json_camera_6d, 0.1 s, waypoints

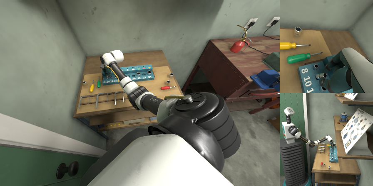R -255 -140 805, -9 65 75, -81 -49 33, 4, tips 15 33 124, 16 58 126, 6 46 63, -10 43 56, -22 41 51. Base. Head -43 55. Camera 658, 0 -57 -82
{"arm": {"position": [-0.255, -0.140, 0.805], "rotation": [-0.586, 0.578, -0.568, -0.806, -0.490, 0.332], "gripper": 0.004, "thumb": [0.015, 0.033, 0.124], "index": [0.016, 0.058, 0.126], "middle": [0.006, 0.046, 0.063], "ring": [-0.010, 0.043, 0.056], "little": [-0.022, 0.041, 0.051]}, "base": [0.000, 0.000, 0.000], "head": [-0.745, 0.966]}

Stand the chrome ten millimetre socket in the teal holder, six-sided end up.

{"arm": {"position": [-0.256, -0.139, 0.808], "rotation": [-0.585, 0.568, -0.579, -0.806, -0.489, 0.333], "gripper": 0.000, "thumb": [0.016, 0.042, 0.121], "index": [0.017, 0.050, 0.123], "middle": [0.006, 0.045, 0.063], "ring": [-0.010, 0.043, 0.056], "little": [-0.021, 0.040, 0.052]}, "base": [-0.001, -0.001, 0.000], "head": [-0.744, 0.964]}
